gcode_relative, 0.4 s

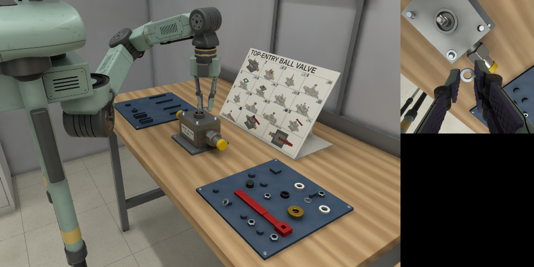R 565 -58 166, 0 -1 -100, 74 -67 1, 19. Base. Camera 73 -834 534, 46 76 -46, 85 -52 0

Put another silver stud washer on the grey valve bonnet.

G91 G1 X39.9 Y85.3 Z14.1 A0.0 B0.0 C0.0 S17.6
